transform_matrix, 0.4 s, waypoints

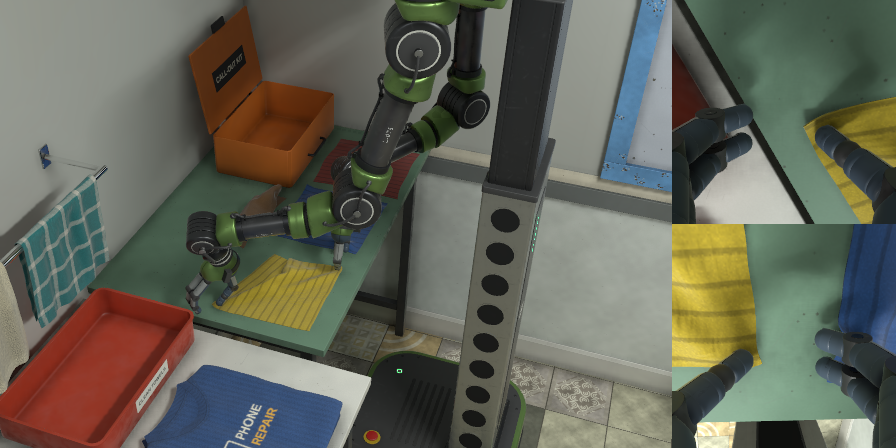R 282 59 22, 10 -12 -99, 20 -97 14, 45, tips 0 -31 146, 12 30 146, -12 30 146. L 510 337 26, 28 13 -95, -56 -78 -27, 45, tips 0 32 145, 12 -31 147, -12 -31 147. Base. Camera -278 1647 1401, 27 -75 -60, -94 -34 1
right matrix: 0.976 0.196 0.099 0.282 0.208 -0.970 -0.125 0.059 0.071 0.142 -0.987 0.022; gripper: 0.045; thumb: 0.000 -0.031 0.146; index: 0.012 0.030 0.146; middle: -0.012 0.030 0.146
left matrix: 0.777 -0.565 0.278 0.510 -0.613 -0.780 0.129 0.337 0.144 -0.271 -0.952 0.026; gripper: 0.045; thumb: 0.000 0.032 0.145; index: 0.012 -0.031 0.147; middle: -0.012 -0.031 0.147
base: 0.000 0.000 0.000

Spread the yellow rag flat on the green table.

right matrix: 0.975 0.199 0.096 0.277 0.211 -0.968 -0.136 0.057 0.066 0.152 -0.986 0.020; gripper: 0.047; thumb: 0.000 -0.033 0.146; index: 0.012 0.029 0.146
left matrix: 0.777 -0.565 0.279 0.509 -0.614 -0.778 0.134 0.338 0.141 -0.275 -0.951 0.023; gripper: 0.047; thumb: 0.000 0.033 0.146
